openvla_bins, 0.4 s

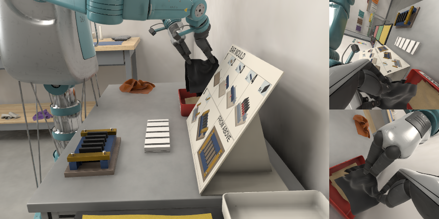R 168 -181 1025, 50 81 29, 0 -34 94, 0, tips 15 36 124, 17 50 125, 7 45 63. L 86 -178 1028, 50 81 30, -2 -34 94, 0, tips 14 -38 125, 17 -53 126, 6 -45 63. Base. Camera 383, -3 -94 -34

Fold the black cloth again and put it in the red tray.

128 127 130 128 128 128 0 128 128 128 128 128 128 128 128 128 128 127 130 128 128 128 0 128 128 128 128 128 128 128 128 128 128 128 128
